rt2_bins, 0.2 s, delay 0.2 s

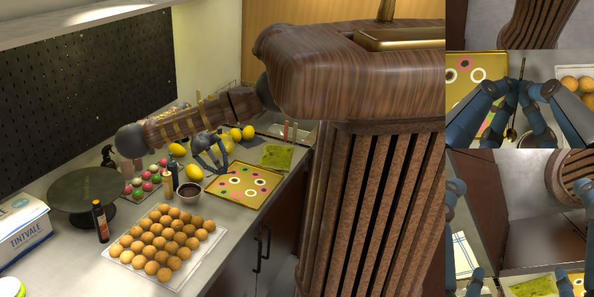R 426 -358 230, 0 0 -100, 4 100 0, 195, tips 0 -110 179, 109 0 179, 0 109 179, -109 0 179. L 393 361 183, -41 -49 -77, -89 3 45, 0, tips 0 8 178, 10 0 180, 1 -10 179, -8 -3 179. Base. Camera -859 524 1035, 85 -11 -51, -14 -99 0

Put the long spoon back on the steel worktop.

0 128 128 128 128 128 128 0 128 128 128 128 128 128 128 128 128 128 128 128 127 88 120 128 128 128 255 128 128 128 128 128 128 128 128 128 128 128 128 128 128 128
